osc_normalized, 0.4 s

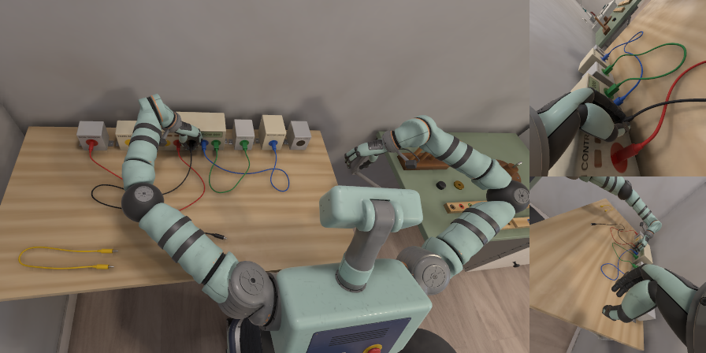R 483 -163 964, 1 0 -100, 24 97 1, 26, tips 13 20 104, 18 59 105, 4 59 105. L 654 340 846, 1 -1 -100, -22 97 -1, 8, tips 16 -30 103, 17 -49 105, 6 -52 106. Base. Camera 2 339 1653, 53 -24 -81, -15 -97 19

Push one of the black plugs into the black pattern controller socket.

[0.012, 0.000, -0.006, 0.000, 0.000, 0.000, 0.34, 0.000, 0.000, 0.000, 0.000, 0.000, 0.000, 0.000, 0.000, 0.000, -0.068, -0.003, -0.008, 0.000, 0.000, 0.000, 1.00, 0.003, 0.090, 0.032, 0.004, -0.074, 0.026, 0.011, -0.051, 0.019, 0.004, 0.000, -0.002]
